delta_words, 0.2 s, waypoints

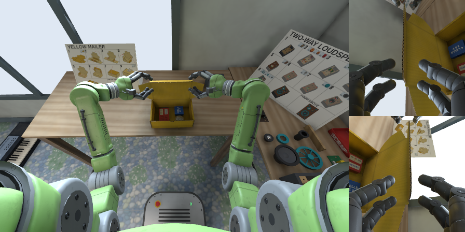R 88 426 479, -75 35 56, -3 -87 50, 34, tips 18 -25 146, 18 25 147, -18 25 147, -18 -25 147. L -120 427 473, 71 35 61, 0 87 -50, 34, tips 19 25 147, 18 -25 146, -18 -25 147, -18 25 147. Base. Head 0 55. Camera 687, 0 82 57, 100 0 0

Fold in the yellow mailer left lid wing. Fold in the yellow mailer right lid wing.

R right 23 up 4 near 5 tipaway 5 ccw 5 tipright 6 open 1t500500500i500500499m500500500r500500500 L left 22 up 6 near 7 tipaway 4 cw 5 tipleft 6 open 1t500500500i500500500m500500500r500500500 B500500500
